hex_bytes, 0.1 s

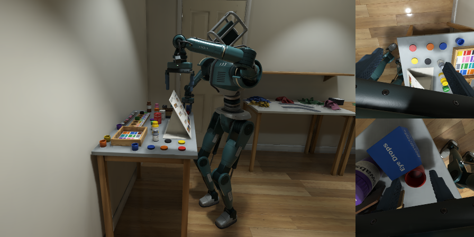R 102 474 1819, -1 100 -1, 92 0 -38, 53. L 10 139 951, 0 100 -1, -94 0 34, 110. Base. Camera 1299, 1 29 96, 100 -2 0

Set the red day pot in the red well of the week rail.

80280A832800800800858800800800800800800000800800800
